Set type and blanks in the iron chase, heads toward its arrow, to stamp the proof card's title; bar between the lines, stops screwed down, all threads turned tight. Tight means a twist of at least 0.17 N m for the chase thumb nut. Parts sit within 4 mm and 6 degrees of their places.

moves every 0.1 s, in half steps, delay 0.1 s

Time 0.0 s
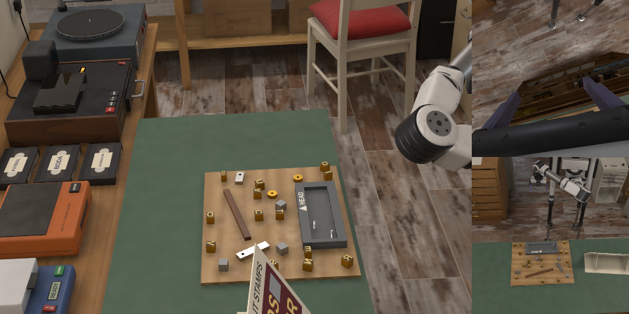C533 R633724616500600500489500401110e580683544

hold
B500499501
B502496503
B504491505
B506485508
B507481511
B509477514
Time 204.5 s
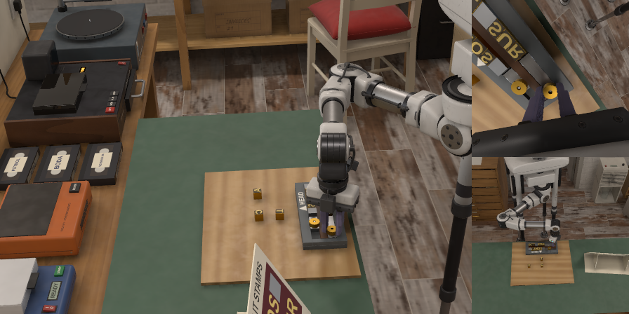C533 R543776591500600500591500459023e562725678

R500502500500598500500
R500502500500624500500e502498502
R500502500502626500500
R500502500502628500500
R500502500500626500500
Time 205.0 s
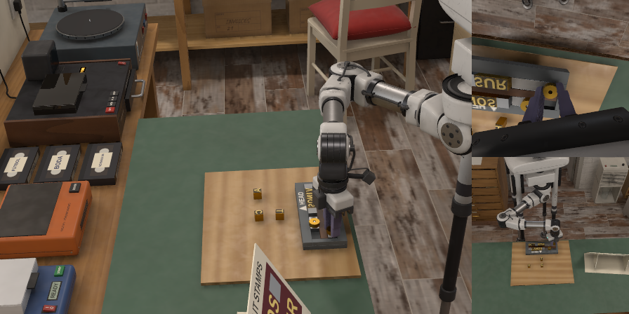C533 R543776591500600500504500400023e562723678

R500502500500626500500e500500498
R500502500502626500500
R500502500502626500500
R500502500502626502500
R500502500500626502500e502498502
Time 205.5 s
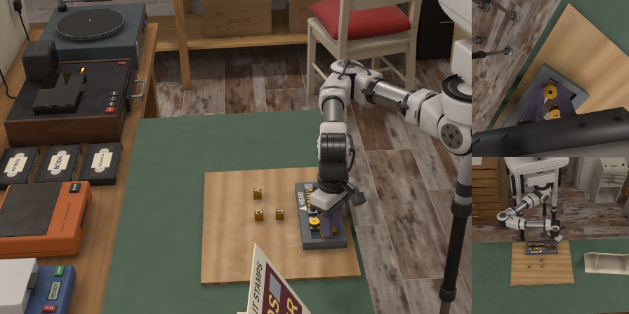C533 R543776591500600500412500452023e562722678

R500502500500624500500
R500502500500624500500
R500502500500626500500
R500502500500626500500e500500500
R500502500500626500500
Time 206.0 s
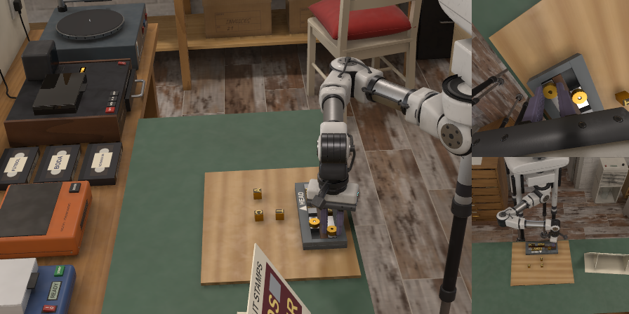C533 R543776591500600500412500547023e562721679

R500502500500626500500
R500502500500626500500
R500502500502626500500
R500502500502626500500e498498500
R500502500500626500500
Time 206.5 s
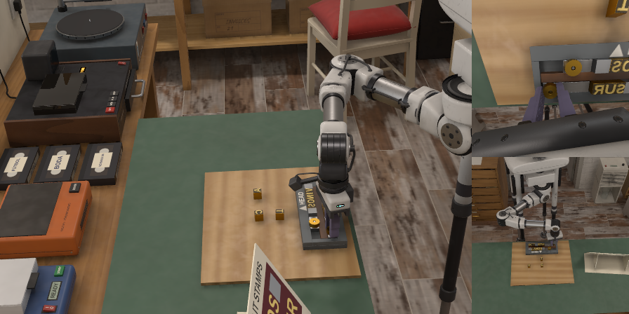C533 R543776591500600500503500600023e562719679

R500502500500626500500
R500502500502626500500
R500502500502626500500
R500502500500626500500
R500502500500616500500
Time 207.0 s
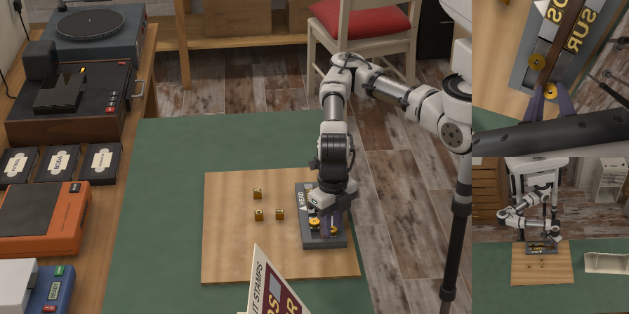C533 R543776591500600500591500541023e562717679

R500502500500576500500
R500502500500532500500
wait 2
R500502500500498500510
R500502500500498500507
hold
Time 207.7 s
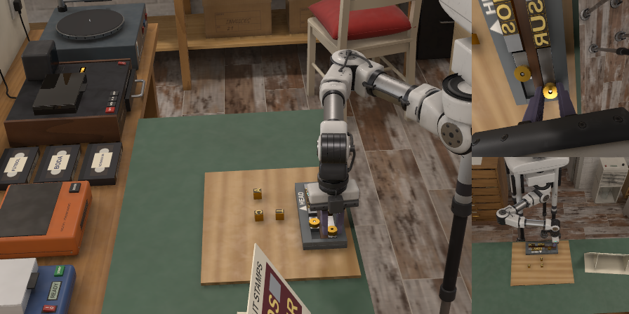C533 R543776591500600500600500509023e563716679

hold
hold
hold
R500500500500492500500
R500500500500450500500e500508500
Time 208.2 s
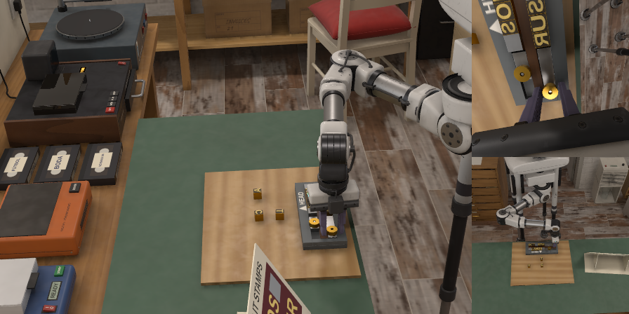C533 R544776591500600500599500511030e563716679

R500500500500404500500
R500500500500378500500
R500500500500374500500e498512498
R500500500500374500500
R500500500500374500500
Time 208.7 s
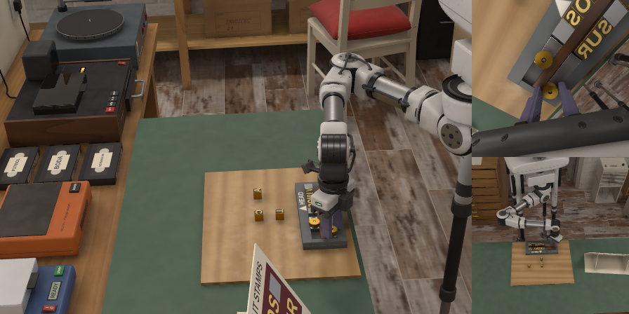C533 R544776591500600500546500589030e562719679

R500500500500372500500
R500500500500372500500e500514502
R500500500500372500500
R500500500500374500500
R500500500500374500500
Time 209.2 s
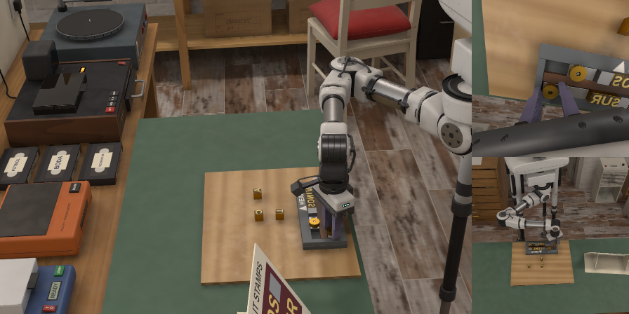C533 R544776591500600500440500580030e562720678

R500500500500374498500e498510500
R500500500500372498500
R500500500500372500500
R500500500498372500500
R500500500500374500500e500506500
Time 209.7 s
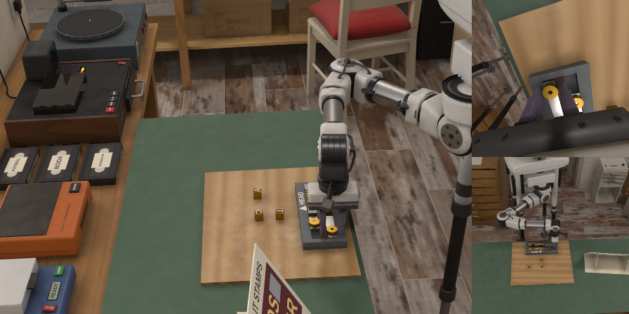C533 R544776591500600500402500480030e562722679

R500500500500374498500
R500500500500374500500
R500500500500372500500
R500500500500372500500e500508500
R500500500500374498500
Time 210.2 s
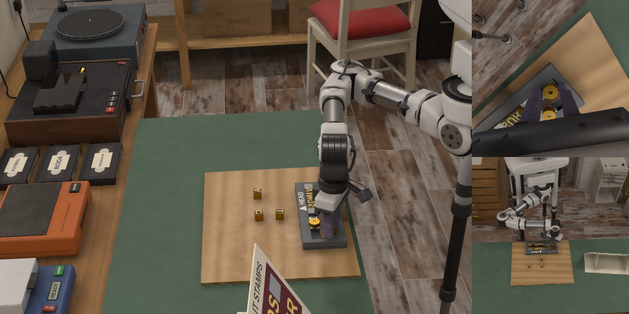C533 R544776591500600500475500403030e562723678

R500500500500374498500
R500502500500372500500e498508496
R500500500500372500500
R500500500500374500500
R500498500500382500484
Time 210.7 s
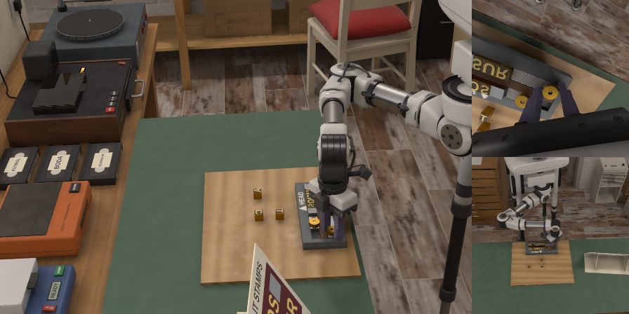C533 R543776591500600500576500436030e562724678

R500500500500422500500
hold
hold
R500500500500500500500
hold
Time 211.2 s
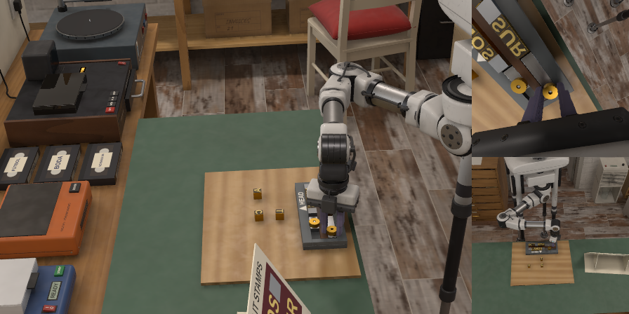C533 R543776591500600500594500465024e562724678

R500500500500508500500
R500500500500550500500e500502500
R500500500500596500500
R500500500500622500500
R500500500500626500500e500500498
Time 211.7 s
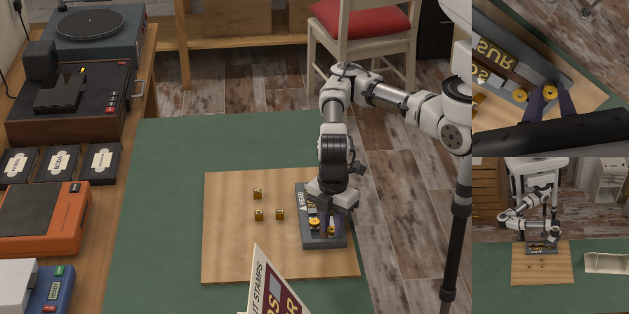C533 R544776591500600500561500421024e562724678

R500500500500626500500
R500500500500628500500
R500500500500628500500
R500500500502628500500
R500500500502626500500e498498500
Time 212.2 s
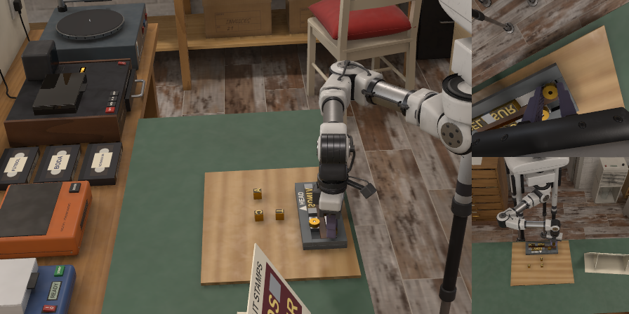C533 R544776591500600500446500416024e562723678

R500500500502626500500
R500500500500626502500
R500500500500628502500
R500500500500628500500e500496500
R500500500500628500500
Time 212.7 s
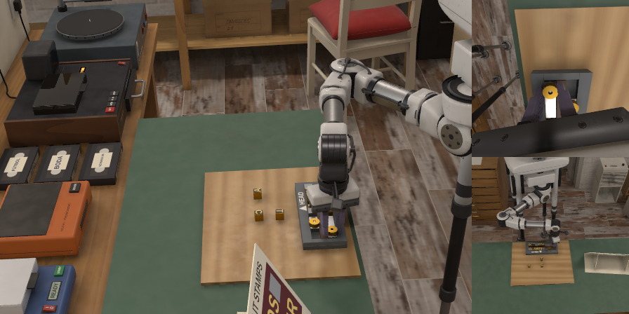C533 R543776591500600500400500501024e562721679

R500500500500626500500
R500500500500626500500e500498500
R500500500502628500500
R500500500500628500500
R500500500500628500500
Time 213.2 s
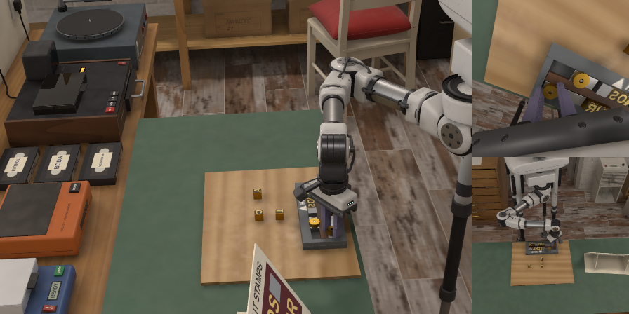C533 R543776591500600500458500591024e562720679

R500500500500626500500e500496498
R500500500502626500500
R500500500502628500500
R500500500500628500500e500496498
R500500500500628500500
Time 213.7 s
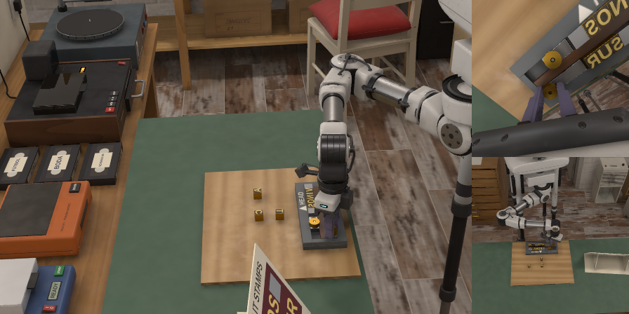C533 R543776591500600500564500577024e562718679

R500500500500626500500
R500500500502618500500
R500500500502578500500
R500500500500532500500
hold
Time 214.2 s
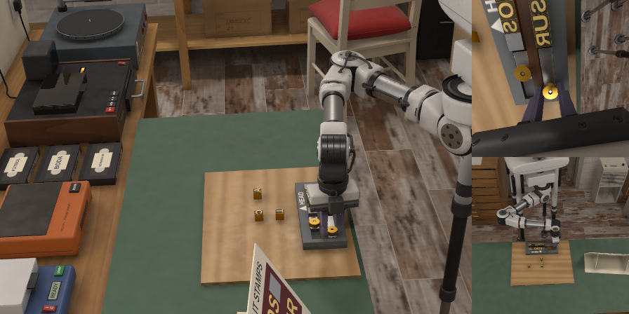C533 R543776591500600500600500509024e562716678

hold
R500500500500500500510
R500500500500500500505
hold
hold
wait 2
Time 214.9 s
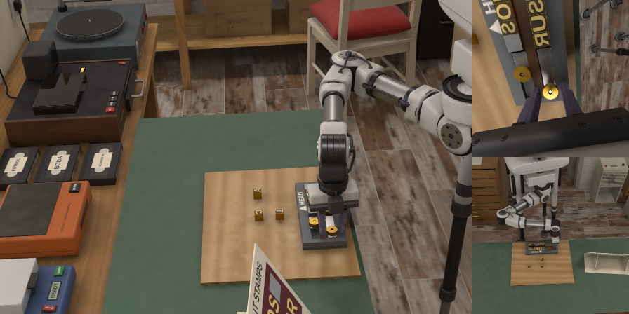C533 R543776591500600500600500509031e562716679

hold
hold
R500500500500474500500
R500500500500426500500e500510502
R500500500500388500500
R500500500500374500500
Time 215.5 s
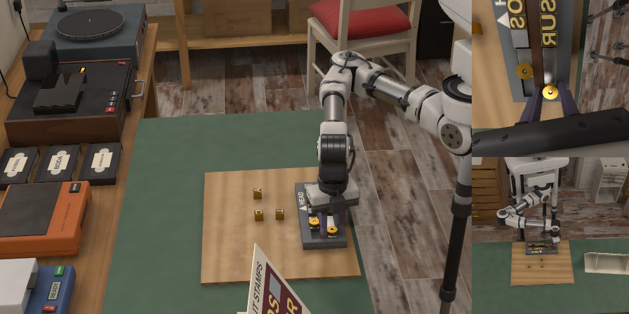C533 R543776591500600500586500550029e562718679

R500500500500372500500e500510502
R500500500500374500500
R500500500500374500500
R500500500500374500500e500506500
R500500500500372500500
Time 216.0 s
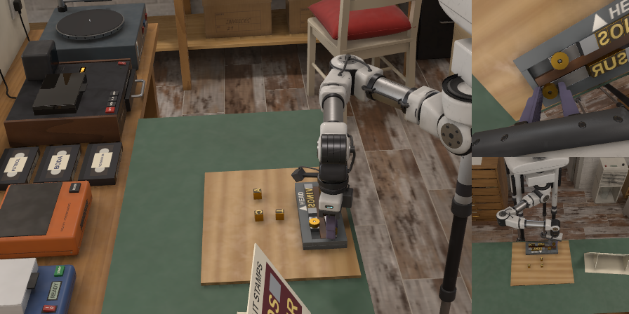C533 R544776591500600500492500600029e562719679

R500500500500372500500
R500500500500374500500e498512500
R500500500500374498500
R500500500500372498500
R500500500500372500500
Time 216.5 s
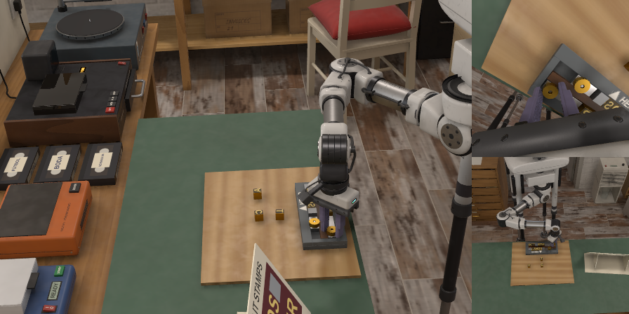C533 R543776591500600500411500546029e562721678

R500500500498374500500
R500500500500374500500e500508500
R500500500500374498500
R500500498500372498500
R500500500500372500500
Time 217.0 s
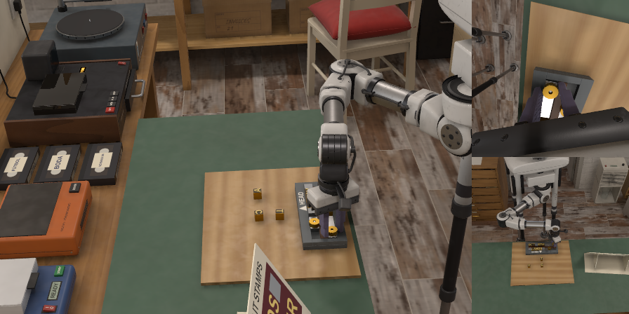C533 R543776591500600500420500440029e562722678

R500500500500374500500
R500500500500374500500e500512500
R500500500500374498500
R500502500500372498500
R500500500500372500500
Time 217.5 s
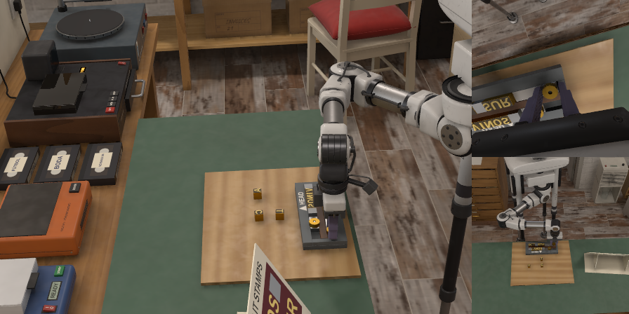C533 R543776591500600500519500402029e562724678

R500500500500374500500
R500500500500374500500
R500500500500400500484
R500500500500446500500
hold
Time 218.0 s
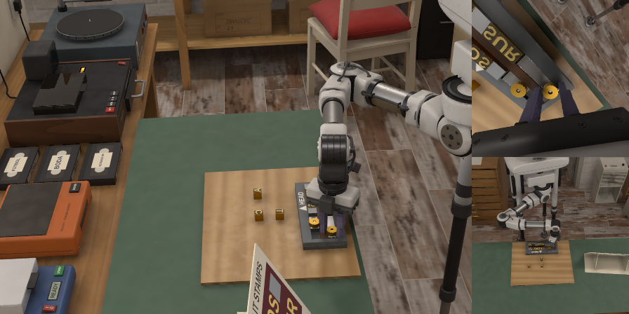C533 R543777591500600500593500463029e562724678

hold
hold
hold
R500500500500528500500e500508500
R500500500500576500500
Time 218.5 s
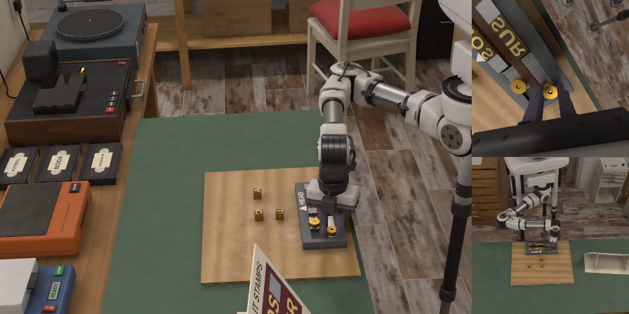C533 R543776591500600500591500459023e562724678

R500500500500612500500
R500500500500624500500
R500500500500626500500e500498498
R500500500500628500500
R500500500500628500500
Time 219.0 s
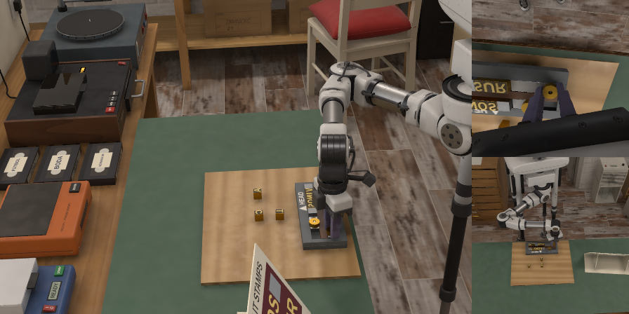C533 R543777591500600500509500400023e562724678

R500500500500626502500
R500500500502626500500
R500500500500628500500e500500500
R500500500500628500500
R500500500500628502500
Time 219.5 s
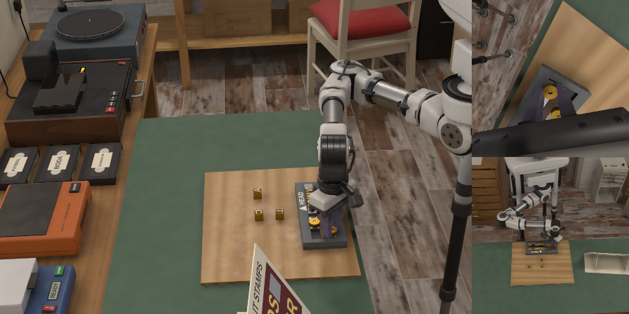C533 R543777591500600500414500448023e562723678

R500500500500626500500e502496502
R500500500500626500500
R500500500500628500500
R500500500500628500500
R500500500500626500500e500500500
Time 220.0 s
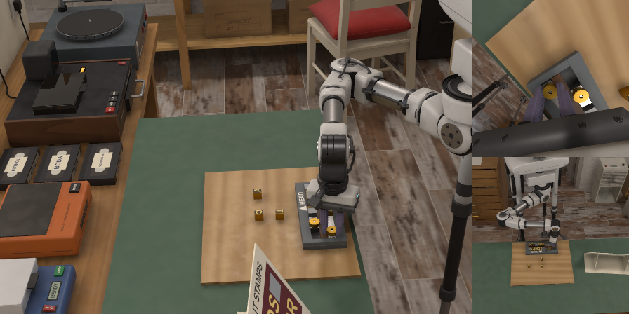C533 R543777591500600500423500564023e562721679

R500500500502626500500
R500500500502628500500
R500500500500628500500
R500500500500628500500e500498498
R500500500502626500500
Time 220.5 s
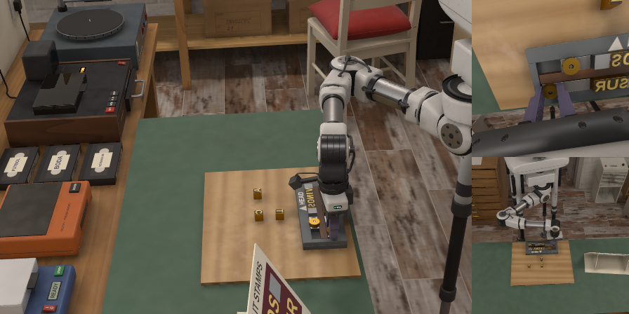C533 R543777591500600499513500599023e562720679

R500500500502626500500
R500500500502628500500
R500500500502628500500
R500500500502628500500e498496498
R500500500500600500500
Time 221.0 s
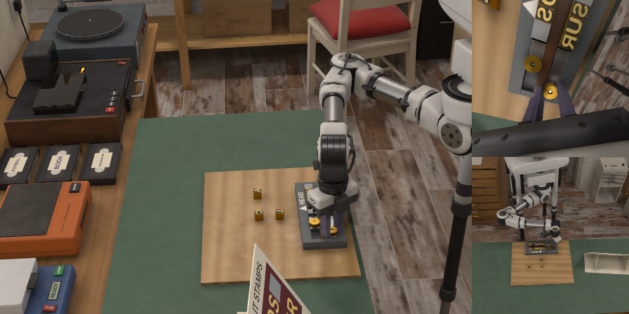C533 R543777591500600500595500531023e562718678

R500500500500552500500
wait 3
R500500500500500500510
R500500500500500500507
hold
hold
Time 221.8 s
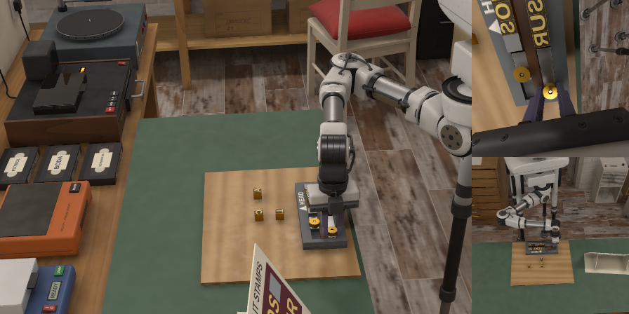C533 R543777591500600500600500508023e562718679

hold
hold
R500500500500474500500
R500500500500426500500
R500500500500388500500
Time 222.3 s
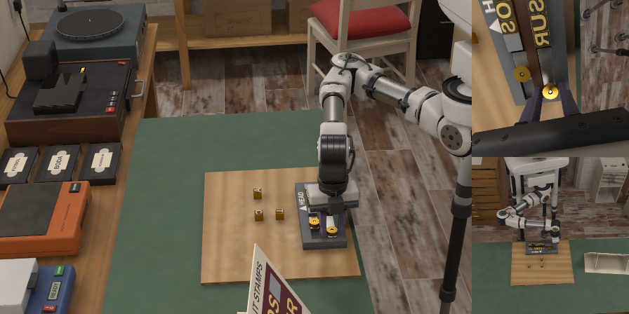C533 R543777591500600500598500521030e562718679

R500500500500374500500
R500500500500374500500
R500500500500374500500e498512498
R500500500500372500500
R500500500500372500500
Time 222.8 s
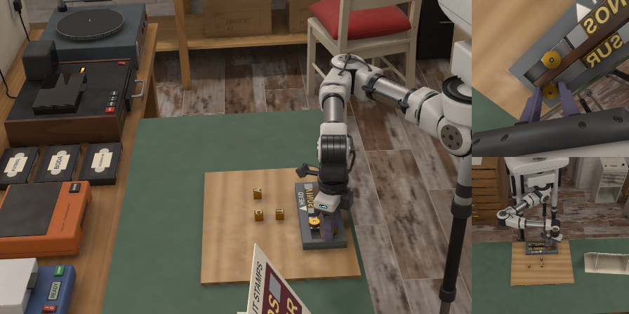C533 R543777591500600500526500597030e562720678

R500500500500374500500
R500500500500374500500e500510500
R500500500500372498500
R500500500500372498500
R500500500498374500500
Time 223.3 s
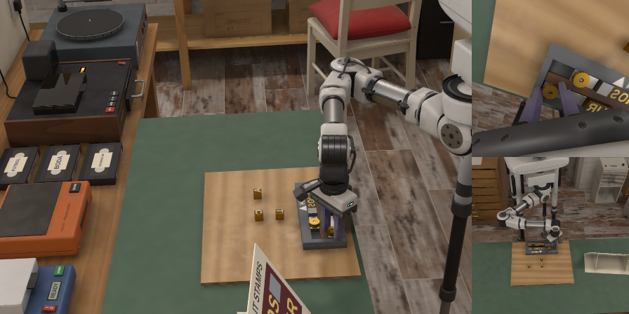C533 R543777591500600500424500565030e562721678

R500500500498374500500e502508500
R500500500500374500500
R500500500500372500500
R500500500500372500500e500508500
R500500500500374498500
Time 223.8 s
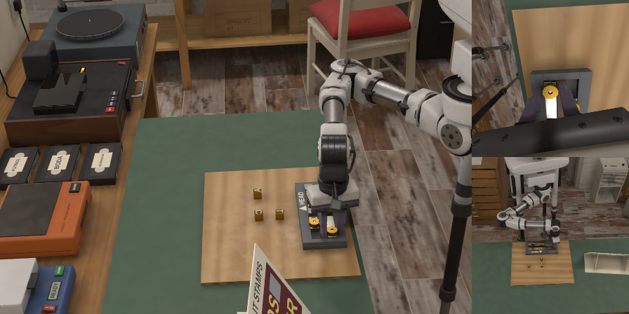C533 R543777591500600500409500460030e562722679

R500500500500374498500
R500500500500372500500
R500500500500372500500
R500500500500374500500e500506500
R500500500500374500500
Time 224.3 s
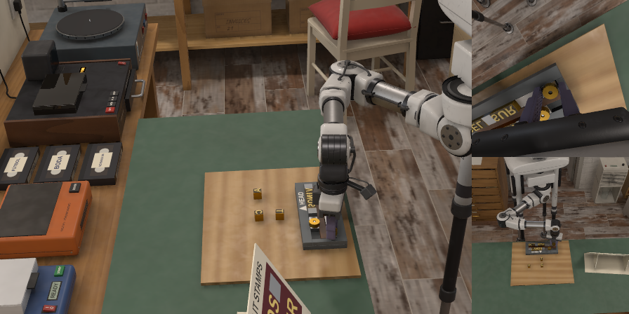C533 R543777591500600500497500400030e562723678

R500500500500372500500
R500502500500372500500e500508500
R500500500500374500500
R500500500500400500483
R500500500500448500500
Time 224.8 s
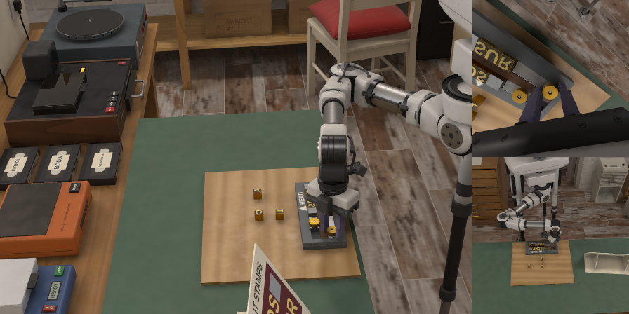C533 R543777591500600500588500452030e562724678

R500500500
hold
R500500500500500500500
hold
R500500500500526500500
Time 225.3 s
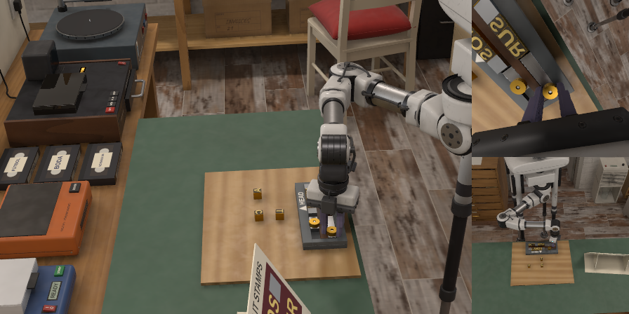C533 R543777591500600500593500463024e562724678

R500500500500574500500e500502500
R500500500500612500500
R500500500500626500500
R500500500500626500500
R500500500500626500500e500500500
